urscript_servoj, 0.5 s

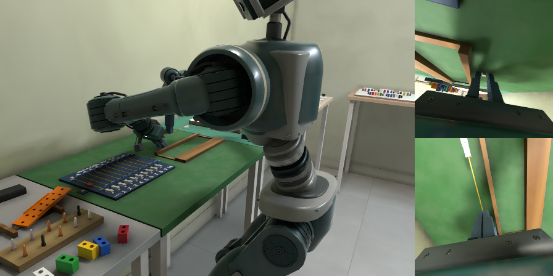R joints 71 41 -74 97 -103 94 143, 480 -187 62, 0 1 -100, -100 0 0, 1. L joints 74 10 -97 73 108 -37 136, 483 -142 16, -1 -72 -69, 100 -1 0, 16. Torso joints 349. Base. Camera -275 868 446, 46 -83 -30, -87 -49 4
servoj([1.2436, 0.7156, -1.2960, 1.6883, -1.8018, 1.6441, 2.5035]) # right
rq_move(253) # right
servoj([1.2831, 0.1770, -1.6858, 1.2718, 1.8795, -0.6508, 2.3821]) # left
rq_move(218) # left
set_torso([0.349])
set_base([0.000, 0.000, 0.0000])

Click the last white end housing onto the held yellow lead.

rq_move(254) # right
servoj([1.2835, 0.1780, -1.6866, 1.2746, 1.8793, -0.6530, 2.3848]) # left
rq_move(254) # left
